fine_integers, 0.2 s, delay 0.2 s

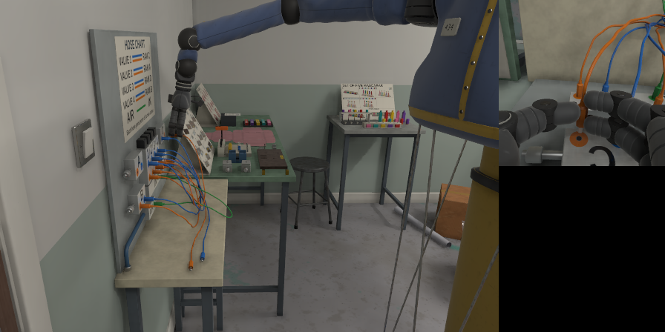R 804 -704 242, 18 0 -98, 18 98 3, 3, tips 0 -13 159, 15 11 160, -15 13 162. Base. Camera 870 772 606, -22 -92 -32, -97 23 1
80361,-70400,24150,2737,29459,247,306,0,-1329,15943,1517,1127,16039,-1517,1327,16168,0,0,0

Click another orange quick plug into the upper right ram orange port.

80901,-70524,24205,2753,29450,240,0,0,78,15035,1517,125,15435,-1517,-61,15443,6,1,1
